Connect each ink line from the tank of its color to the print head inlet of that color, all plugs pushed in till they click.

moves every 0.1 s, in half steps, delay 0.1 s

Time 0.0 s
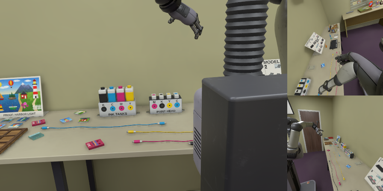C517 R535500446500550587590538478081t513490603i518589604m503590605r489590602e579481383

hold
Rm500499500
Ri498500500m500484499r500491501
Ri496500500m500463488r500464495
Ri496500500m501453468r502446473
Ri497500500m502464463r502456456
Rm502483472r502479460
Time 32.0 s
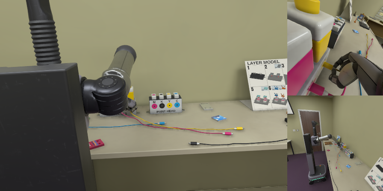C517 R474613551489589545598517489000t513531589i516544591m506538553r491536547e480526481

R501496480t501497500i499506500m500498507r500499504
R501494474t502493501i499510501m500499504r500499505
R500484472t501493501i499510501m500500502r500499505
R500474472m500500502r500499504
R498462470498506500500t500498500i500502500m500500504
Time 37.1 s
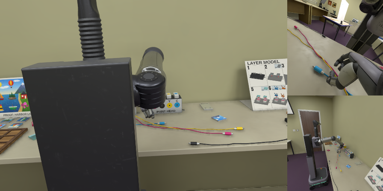C517 R507612521544590499498500400009t515524590i515555592m506536562r491534556e509530491

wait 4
R498498498
hold
hold
R508508500
R518516499
R526530499
R528536498
R520540499
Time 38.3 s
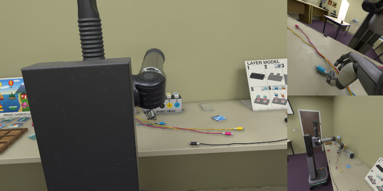C517 R509615521544590499498500400009t515524590i515555592m506536562r491534556e510532491

R514536499
R506530498
R502522498
R498514498500500502500
R498508498
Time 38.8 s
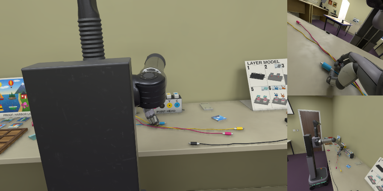C517 R512622521544590499498500400009t515524590i515555592m506536562r491534556e511537492

R498504498
hold
hold
hold
Rt500505500i500495500
hold
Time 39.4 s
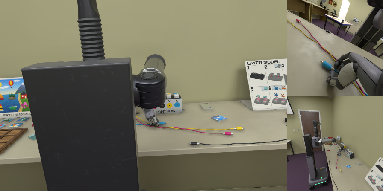C517 R512623521543590499498500400009t515524590i515555592m506536562r491534556e511538492

Ri500495500
Ri501495500
Ri501495500
Rt500496500i501495500
Ri501495499
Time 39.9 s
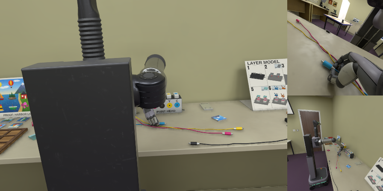C517 R512623521543590499498500400000t515529590i516547592m506536562r491533556e511538492

Ri500495499
Ri500495499
hold
Rt500504499i500497499
Rt501512495i502491494m500500498r500500498
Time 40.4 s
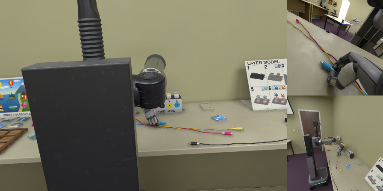C517 R512623521543590499498500400002t515524590i516541591m506536562r491534556e511538492

Rt502519491i503486489m500500497
Rt502520489i504484486r500500497
R498494498t502520489i504484486m500500497
R496486498m500500497r500500498
R494470498i504483486r500500498
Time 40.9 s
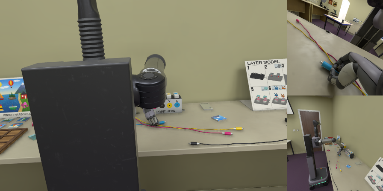C517 R512623521543590499498500400000t514528590i516541591m506536558r491534553e511538492

R488450499500498500500m500500497r500500498
R494434502502486502500
R508430504502466504500t503520488m500500497r500500498e503430484
R528438506502448506500
R544454508502438506500
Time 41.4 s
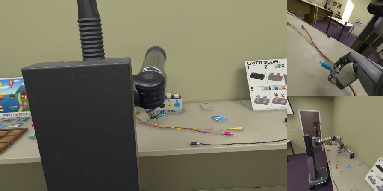C517 R512612522542591505509501400000t514528590i516541591m506537554r491534550e511530490

R552470507502434508500i504483485m500501499r500501498
R554482507502434508500
R554488507502434508500
R552490507502436508500
R553492509503436510500r500501499
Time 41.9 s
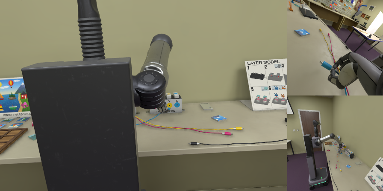C517 R523607524529593524554505416000t514529590i516541591m506537553r491535548e518517485

R553494509503436510500
R555496511502434508500
R555498511502434508500
R555502515504434508500
R553504519505436510500
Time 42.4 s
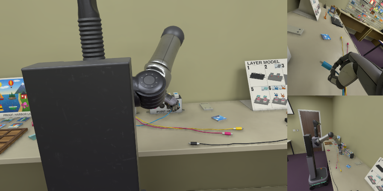C517 R534606527509593535586511450000t514529590i516541591m506537553r491535547e528510477

R548514529504436508500
R536524544502438508500
R523530559502448506500
R512526571
R502518568
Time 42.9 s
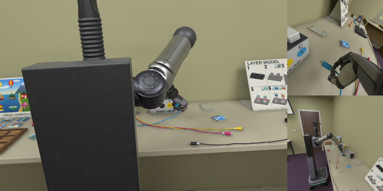C517 R542611536487593535598517492000t514529590i516541591m506537553r491535547e539512472

R499508552
R496502532
R499498514
hold
hold
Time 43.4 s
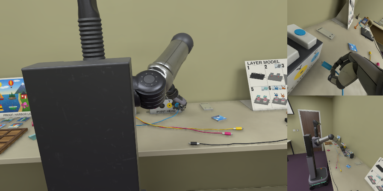C517 R542613545486592535598517494000t514529590i516541591m506537553r491535547e537517477

hold
R498496498500498500500
R500496500498500500500
R500496504492502500500
R502496508486506501500
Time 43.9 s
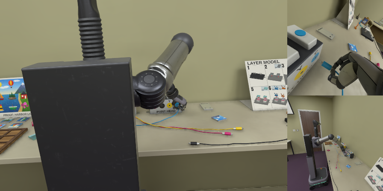C517 R542612545486593535598517494000t514529590i516541591m506537553r491535547e537517477

R502494508482506501500
R500494508482506501500
R500494506486504503500
R498496506490502501500
R498498508
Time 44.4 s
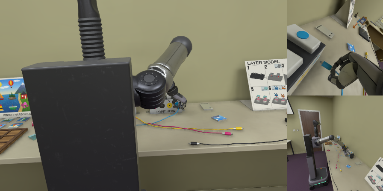C517 R543612547486596525598518488000t514529590i516541591m506537553r491535547e536520479

R499498510
R499498512500500500500
R499498512
R497498510
R496498508
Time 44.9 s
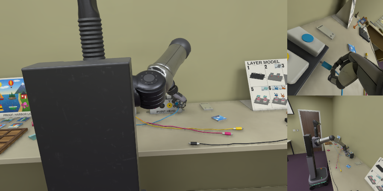C517 R543612549486596523598517488000t514529590i516541591m506537553r491535547e535522480

R496496508
R498498508
R498498506
hold
hold
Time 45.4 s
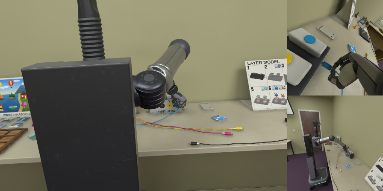C517 R543612550486596523598517488000t514529590i516541591m506537553r491535547e535523481

R498498508
R497498514
R495498520
R495496524
R493498526
R494498528
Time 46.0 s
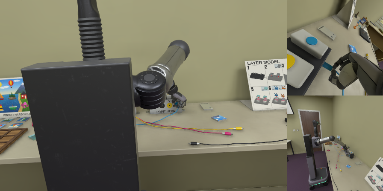C517 R543612551486596523598517488000t512529590i516541591m506537553r491535547e534525482

hold
hold
hold
hold
R496496504t506517490i504484487r500501501
R497496490t504509495i501495494m500500502r500499504
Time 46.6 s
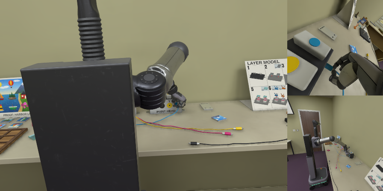C517 R543612552486596522598517487000t511530590i516541592m506537553r491535547e533526483

R499496480t503499500i499508499m499499506r500498507
R499492474t503495501i499512500m499499508r500499506
R500484472t502494501i497512500r500500505
R501474474500502500500i498508501m500500504r500500503e505472484
R504462466500506498500t500498500i499502500
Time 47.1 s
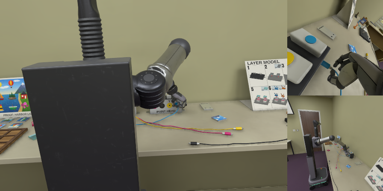C517 R542611549486596523598517488006t515526591i516552591m505536560r491534554e535522480

R507452452500516496500
R520454431500534494500
R533466414499552490500
R541480410499564488500
R543490413497568486500
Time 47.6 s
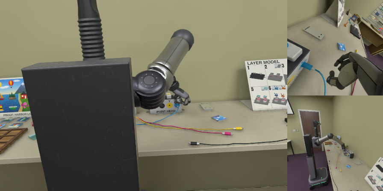C517 R546603538492596525595515472009t515524591i515554591m505536562r491534556e538513474

R542496422497568486500
R540500426497568486500
R540502430499568486500
R538502432499570486500
R538502434499570486500
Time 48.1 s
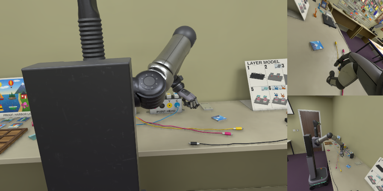C517 R556602521514596523571506430009t515524591i515554591m505536562r491534556e539511471

R538502434499570488500
R538502432499568488500
R540502432499568488500e516510495
R540504430497568486500
R544506427497568486500
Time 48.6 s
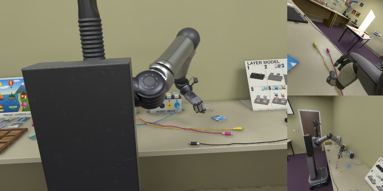C517 R565603507532594511528501404009t515524591i515554591m505536562r491534556e542513470

R548510423499568486500
R552514421499566488500
R548524427499558490500
R541534442498544492500
R526536463500526494500
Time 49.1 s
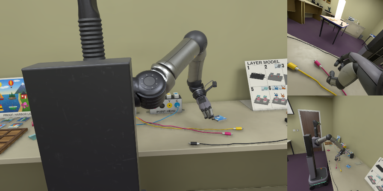C517 R576606491541591491479500402009t515524591i515554591m505536562r491534556e549516467

R513530481
R504518494
hold
hold
hold
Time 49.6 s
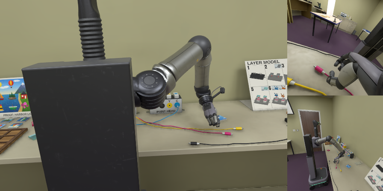C517 R580612486542590486468500405009t515524591i515554591m505536562r491534556e551521466

hold
R506508496
R514516493498500500500
R522530491
R524536493
R518540493500502500500
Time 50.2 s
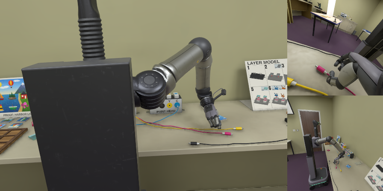C517 R582614485542590486468500405009t515524591i515554591m505536562r491534556e552523467

R512536495
R504530498
R500522498
R498514500
R498508498
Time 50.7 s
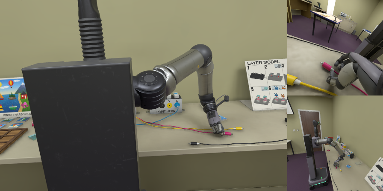C517 R585622485542590485468500405009t515524591i515554591m505536562r491534556e553529469

hold
hold
hold
Rt500504500i500496500
Rt500505500i500495500
hold
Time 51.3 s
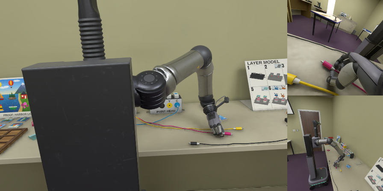C517 R585623484542590485468500405008t515525591i515554592m505536562r491534556e553530469

Ri501495500
Ri501495500
Rt500502500i501495500
Rt500503500i500495500
Rt500502498i500497498
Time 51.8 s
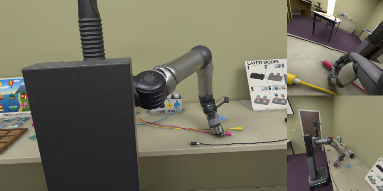C517 R584623484542590485468500405000t515529591i516547592m505536562r491534556e553530469

Rt501510494i502490493m500500498r500500498
Rt502517489i504484488m500500497
Rt503519489i504483488r500500497
R498490500t502516491i503485490m500500497
R496480500t501511494i502489494r500500498
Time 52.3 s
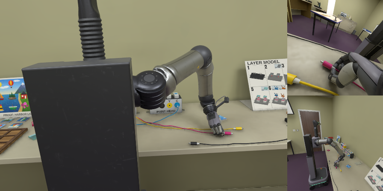C517 R585623484542590485468500405000t515531589i516544591m505536559r491534554e553530469

R486456505500498500500t501508496i502492496m500500497r500500498
R472436510500492500500r500500498
R441424525502474502500m500500497r500500498
R414428541502454504500r500500498
R395444554502440506500e445432511
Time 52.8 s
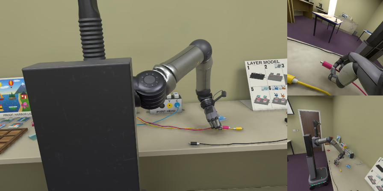C517 R581614486542590488472500404000t515531590i516544592m505536556r492534551e552522467

R391466558502432508500t501511495i502490494m500501498r500501498e441448519
R395482558502432508500t502512493i503488492
R403492553504430508500t502514492i503487491
R407494551504430508500t502516491i503485490r500501499
R409496549505430510500t503517489i504484488
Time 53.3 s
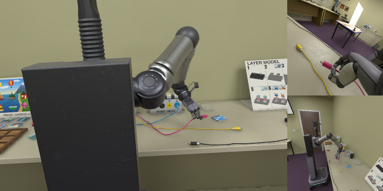C517 R559607499538592509519502402000t515531590i516544591m505537553r491535548e540511470

R411496549505430510500t503518488i504483487r500501499
R413496549505430510500
R413496549504430508500t503518489
R413496549504432508500t502516490i503485489
R411496551502432508500t502512494i503488493m500501499
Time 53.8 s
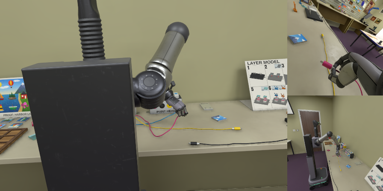C517 R540606510522593528565507424000t515532590i516544591m505537553r491536547e531507473

R409496555502432508500t501508496i502492495
R405498559504430508500
R403502565505430510500i502491495
R408518581505432510500
R423532594504436508500m500500501
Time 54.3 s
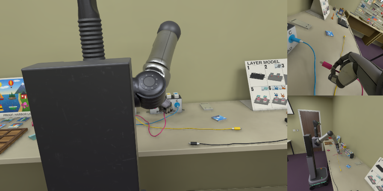C517 R520606522500593536593513466000t514531590i516544592m505538552r491536547e524506475

R447536599502454506500t501511494i502489493
R473528592t502513493i503488492
R492516569t502515491i503486490
R498506544t503516490i503485489
R499500522t503515491i503486490
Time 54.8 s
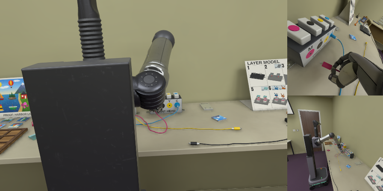C517 R509612541485593535598517495000t514531590i516544592m505538553r491536547e519515483

Rt502511495i502490494m500500499
R500498502502500500500t502509496i502491495
hold
hold
hold
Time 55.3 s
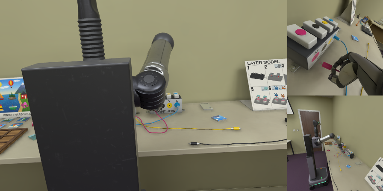C517 R509613544485592535598518495000t514531590i516544592m505538552r491536547e519516484

R500498502502508498500
R500498508506516498500
R499498510506520498500
R499498510506518498500
R499496512504512500500
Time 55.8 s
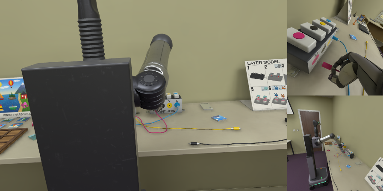C517 R509612546489592539598517488000t514531590i516544592m505538552r491536547e518517484

R499498512
R499498514
R499498512
R499498510
R497498510
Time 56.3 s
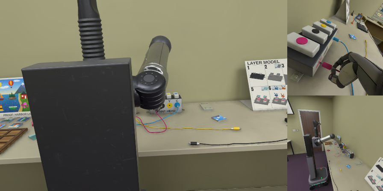C517 R509612549491591540597517484000t514531590i516544592m505538552r491536547e516519486

R497498512
R495498516t502510495i502490494m500500501
R495498520t503512494i503488492
R495498524t504514492i503487490
R496498528t504515491i503485489
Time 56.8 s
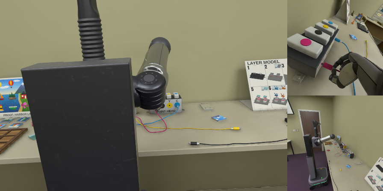C517 R509612551491591540597517484000t512532590i516544592m505538553r491536547e516521486

R496498530t505516490i504483487
R494498528t505517489i504482486
hold
R495496522
hold
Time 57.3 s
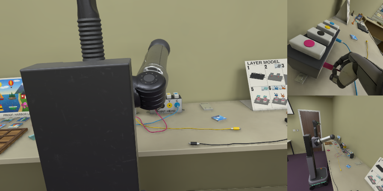C517 R509613552491591540597517483000t511533589i516545592m505538553r491536547e515523487

hold
R498498506t506515491i504484488m500499501
R499498490t504506497i502493495m500499504r500499503
R501498480t503496501i500505499m500499507r500498506e501476490
R501494474t502492502i498509500m500499507r500499506e501476490
R500484472t501491502i497510500m500500506r500499505
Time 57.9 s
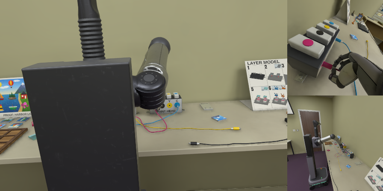C517 R509613551490591541597517484000t514531590i517547591m505537558r492535551e516521486

R500474472i498506501r500499504
R504462468500504498500t500498500m500500502
R516454459500510498500r500500501
R545454441498524496500i500499500
R578462426498538496500
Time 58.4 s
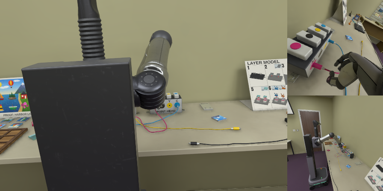C517 R511606544492591541597517481009t514524591i514555592m505537563r492534556e517514483

R602478420496550494500
R612490422496558492500
R610498430496562492500
R607500434496564492500
R603500438496564492500
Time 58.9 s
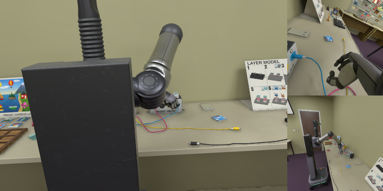C517 R533603528511592538583512446009t514524591i515554592m505537563r492534555e527508476

R601500440496564492500
R599500442495564490500
R599500442495564490500
R601502442495562490500
R603502440496562492500
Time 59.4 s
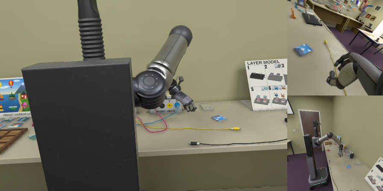C517 R555603516532592525550506414009t514524591i515554592m505537563r492534555e535510473

R607502438496562492500
R613502436496562492500
R617506434496560492500e545536485
R619514433496556492500e543542488
R599526444498544494500
